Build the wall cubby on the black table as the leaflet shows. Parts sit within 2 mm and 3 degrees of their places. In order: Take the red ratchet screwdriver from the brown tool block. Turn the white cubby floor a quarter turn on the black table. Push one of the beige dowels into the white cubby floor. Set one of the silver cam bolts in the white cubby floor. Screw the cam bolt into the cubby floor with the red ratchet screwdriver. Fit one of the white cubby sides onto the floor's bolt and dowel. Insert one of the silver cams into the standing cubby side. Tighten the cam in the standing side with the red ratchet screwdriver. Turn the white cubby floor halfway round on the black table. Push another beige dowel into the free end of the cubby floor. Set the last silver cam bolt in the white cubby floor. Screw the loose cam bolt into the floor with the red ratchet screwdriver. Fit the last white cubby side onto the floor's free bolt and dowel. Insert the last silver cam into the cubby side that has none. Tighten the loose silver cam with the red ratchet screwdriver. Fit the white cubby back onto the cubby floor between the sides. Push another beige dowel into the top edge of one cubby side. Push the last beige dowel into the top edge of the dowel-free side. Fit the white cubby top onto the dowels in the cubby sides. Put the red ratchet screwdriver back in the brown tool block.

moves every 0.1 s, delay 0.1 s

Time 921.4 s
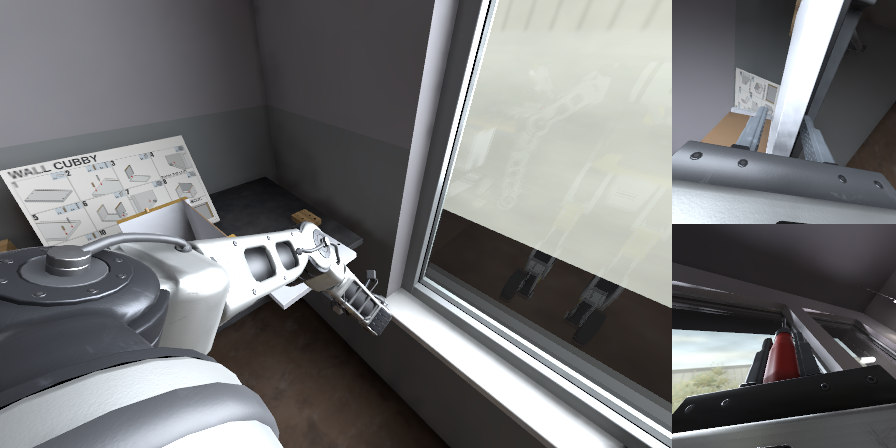C536 R594549221537410477513530406027e537612173 L482638382428500569500600500030e486577329 E546535

hold
hold
L500500500
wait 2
L500493500
L501484500
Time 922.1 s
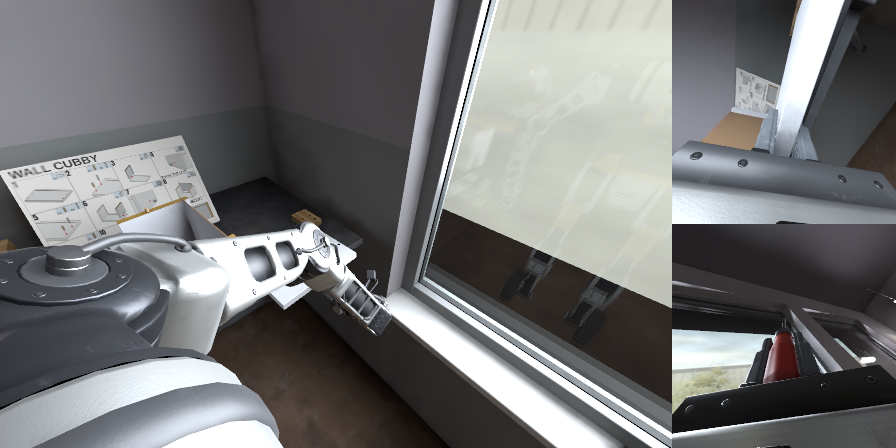C536 R594549221537410477513530406027e537612173 L482638382428500569500600500018e486577329 E546535

L506472502500499498500
L514465503498497495500
L530466504495494488500
L544470503491490480500
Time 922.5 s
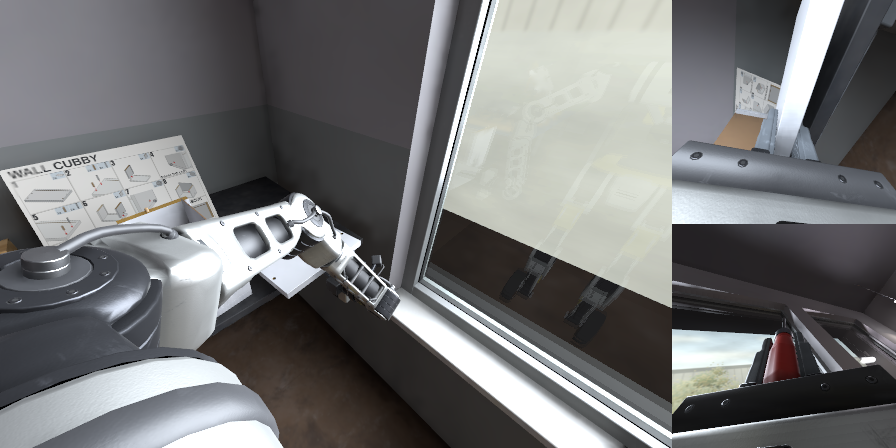C536 R594549221537410477513530406027e537612173 L485629382427506568505600497018e483568335 E546535

L551474497488487474500
L550475489487486472500
L545479476487485470500
L539483466487483469500e496480506
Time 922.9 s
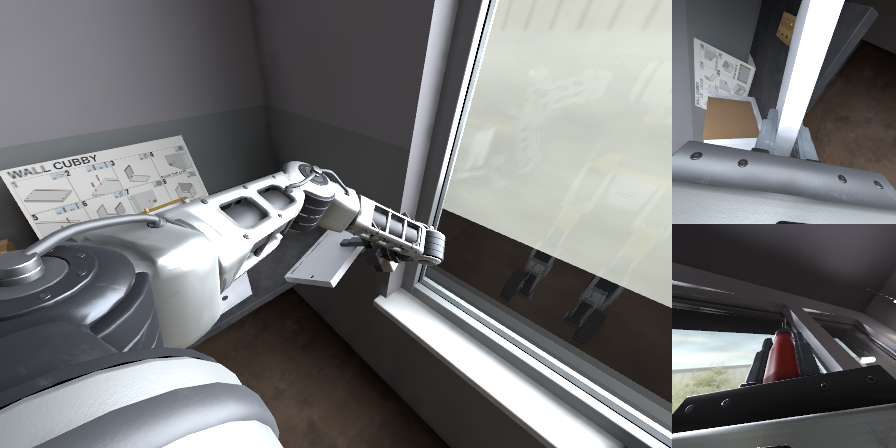C536 R594549221537410477513530406027e537612173 L505617381425543550542590485018e486556337 E546535

L532488456488482469500e487480507
L527493448489481470500e480484508
L524498442490480469500e472493508
L524503439491479469500
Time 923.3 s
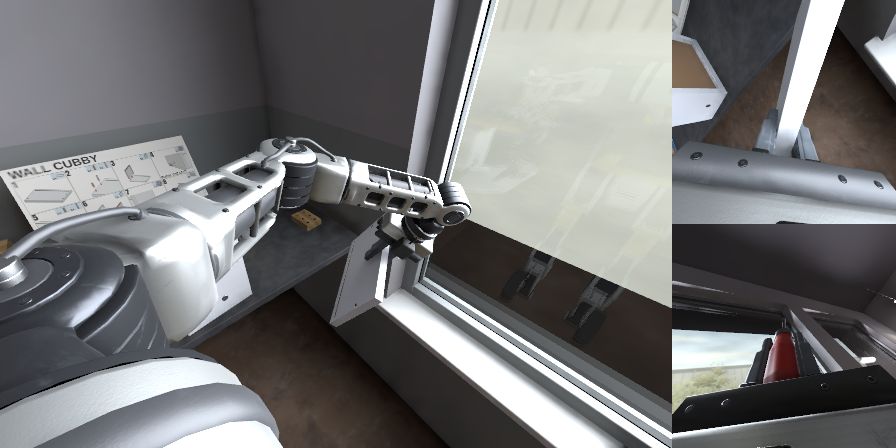C536 R594548221537410477514530406027e537612173 L521612361450585518585552490018e481547340 E546535

L529506442493479469500
L533510446494480470500
L532509460495483475500
L526507474497488483500
